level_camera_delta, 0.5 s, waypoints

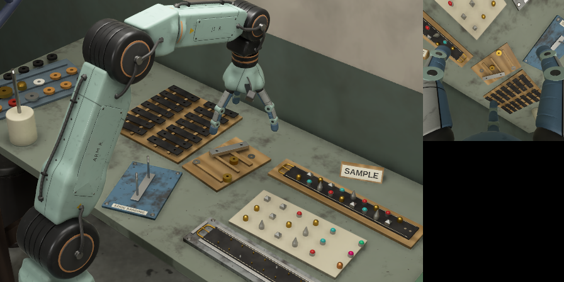R 92 916 1377, 0 100 0, -92 0 39, 142, tips 0 -82 147, 71 41 147, -71 41 147. Base. Camera 1133, 1 58 81, 100 -2 0

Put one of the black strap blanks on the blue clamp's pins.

R499500500 B538579467
